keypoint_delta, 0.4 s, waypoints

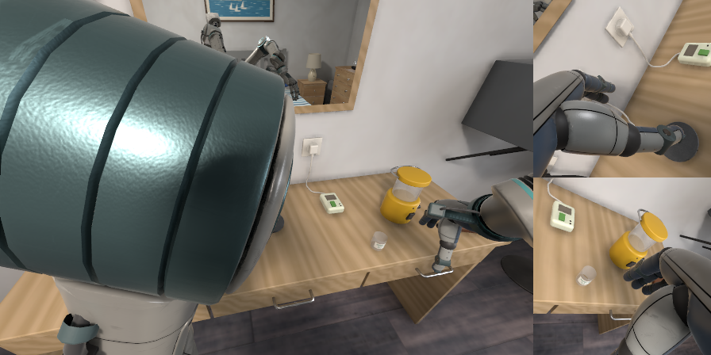R 334 357 276, 0 100 0, 37 0 93, 93, tips 15 -10 122, 21 103 119, 4 105 123, -13 105 119, -28 101 98. L -13 333 493, 0 100 0, -37 0 -93, 82, tips 61 -22 120, 23 -119 111, 4 -119 119, -14 -114 116, -30 -104 97. Camera 612, 0 58 81, 100 0 0

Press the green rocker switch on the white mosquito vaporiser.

R500500500 L500500500520500552479500448t501422457i503484487m500471480r496477482l491486488
